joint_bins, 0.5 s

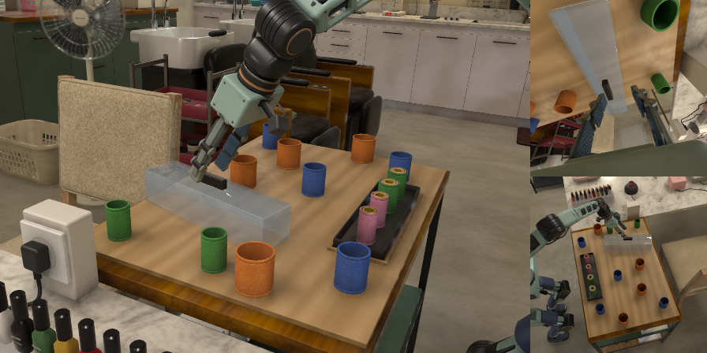R joints 8 47 47 91 -73 49 80, 666 186 133, 49 -9 -87, 16 99 -1, 56. Torso joints 306. Base. Camera 231 885 443, 40 -84 -37, -90 -44 4

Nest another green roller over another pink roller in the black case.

103 181 144 36 137 135 25 104 128 128 128 128
